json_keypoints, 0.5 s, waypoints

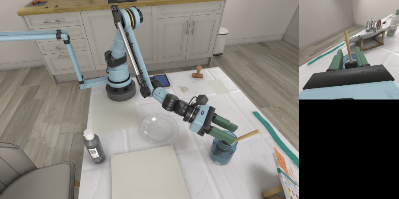R 508 263 144, 70 67 -23, 69 -72 0, 40. Camera 740 -76 590, -71 23 -67, 32 95 -3
{"arm": {"points": [423.2, 182.3, 171.8, 487.1, 284.4, 144.1, 528.3, 241.4, 144.3]}}

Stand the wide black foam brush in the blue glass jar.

{"arm": {"points": [404.5, 165.2, 189.7, 468.4, 267.4, 162.1, 509.5, 224.4, 162.3]}}
